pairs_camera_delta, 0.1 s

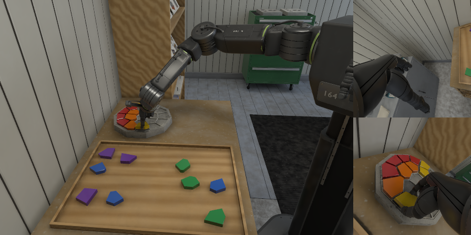R -143 24 1012, -17 86 48, -15 -50 85, 19, tips 13 16 105, 13 59 105, 6 37 53, -9 35 47, -18 35 42. L 276 -50 366, 2 86 51, 77 -33 54, 81, tips 13 10 103, 18 -89 104, 3 -90 105, -11 -90 102, -24 -88 86. Base. Camera 586, -1 -86 -51

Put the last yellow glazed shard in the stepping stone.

R: position x=+0 y=+6 z=+3 rotation rx=-0.1 ry=-0.1 rz=-0.1 grip=-15 thumb thumb_x=+1 thumb_y=+15 thumb_z=-3 index index_x=+1 index_y=-14 index_z=-3 middle middle_x=+0 middle_y=-1 middle_z=+1 ring ring_x=+0 ring_y=+0 ring_z=+0 little little_x=+0 little_y=+0 little_z=+0 | L: position x=+0 y=+0 z=+0 | base forward=+0 left=+0 turn_left=+0.0
